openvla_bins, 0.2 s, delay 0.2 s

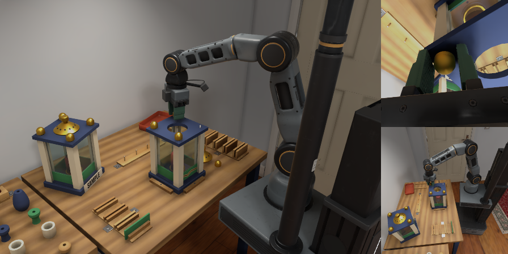R -50 -48 1169, -3 88 47, 44 44 -79, 33. Base. Camera 1516, 2 -88 -48

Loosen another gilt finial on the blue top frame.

128 128 128 127 209 172 89 128 128 128
